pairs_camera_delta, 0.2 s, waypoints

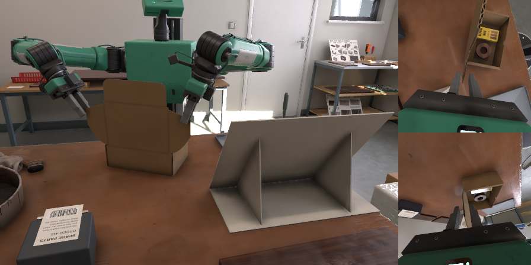R -364 -68 912, 57 81 14, 27 -35 90, 24. L -37 -43 827, -36 84 41, 24 -35 91, 20. Base. Camera 1246, 2 -93 -37

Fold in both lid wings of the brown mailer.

R: position x=+12 y=+15 z=+3 rotation rx=-0.4 ry=+0.4 rz=+0.2 grip=-12 | L: position x=-6 y=+16 z=+9 rotation rx=+0.1 ry=+0.0 rz=+0.0 grip=-9 | base forward=+0 left=+0 turn_left=+0.0
